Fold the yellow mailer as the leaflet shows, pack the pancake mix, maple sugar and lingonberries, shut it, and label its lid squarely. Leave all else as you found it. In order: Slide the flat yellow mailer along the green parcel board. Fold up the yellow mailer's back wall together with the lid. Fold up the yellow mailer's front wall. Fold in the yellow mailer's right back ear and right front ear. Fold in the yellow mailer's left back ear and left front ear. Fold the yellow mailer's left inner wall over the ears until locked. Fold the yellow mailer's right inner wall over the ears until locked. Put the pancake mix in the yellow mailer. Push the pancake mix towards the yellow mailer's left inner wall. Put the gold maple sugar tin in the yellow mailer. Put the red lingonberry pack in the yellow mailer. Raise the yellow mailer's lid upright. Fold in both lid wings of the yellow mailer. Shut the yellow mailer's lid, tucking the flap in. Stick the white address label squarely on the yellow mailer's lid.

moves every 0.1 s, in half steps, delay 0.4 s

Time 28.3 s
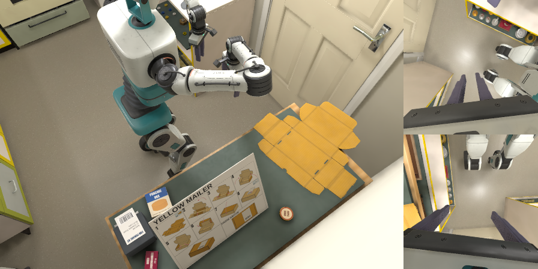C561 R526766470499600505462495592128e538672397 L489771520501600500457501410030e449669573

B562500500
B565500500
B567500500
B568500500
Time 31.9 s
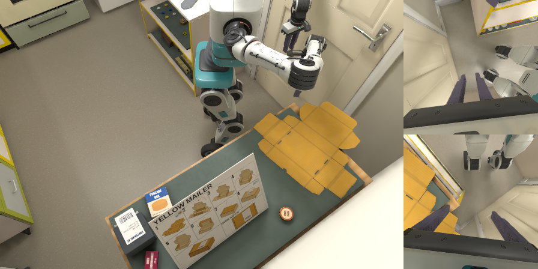C561 R604766466501600505526495596128e575672402 L605771528500600500411500454030e604669598

B500500433
B500500438
B500500444
L500500502 B500500451
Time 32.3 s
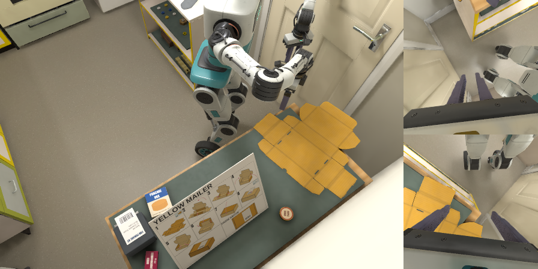C561 R589766447503600504548495587128e545672391 L604771507500600500403500477030e620669575

B500500458
B500500466
B500500474
B500500482
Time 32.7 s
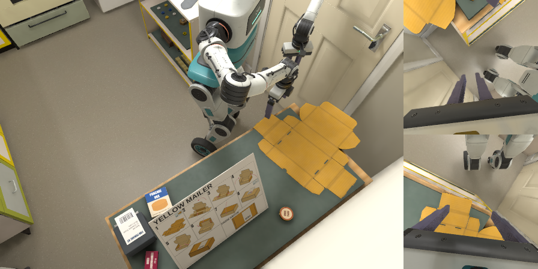C561 R576766436503600504562495578128e519672389 L601771493500600500400500493030e629669554

R503500501 L501500502 B500500491
hold
hold
hold
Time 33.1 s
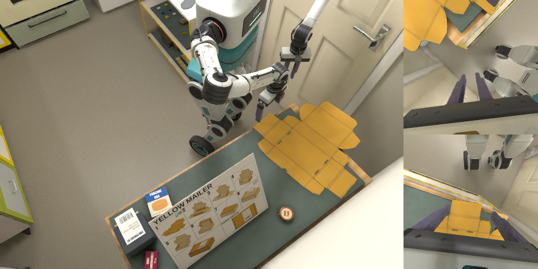C561 R565766430504600503571495571128e505672389 L597771484500600500400500505030e632669542

L500500500500498500500
hold
hold
R494542487 L499506492
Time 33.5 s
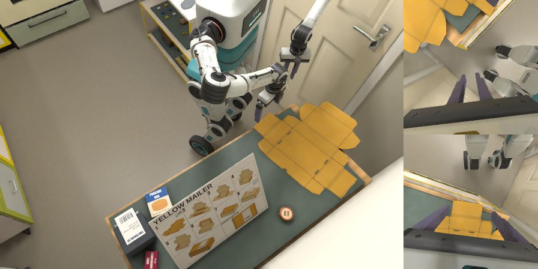C561 R565766429503600503571495570128e503672389 L597771483500600500400500505030e632669540

R491582474e494558487 L500512485500502500500
R491580475502502499500e493558488 L500514480
R494554487 L499512483
R498538496 L499506492
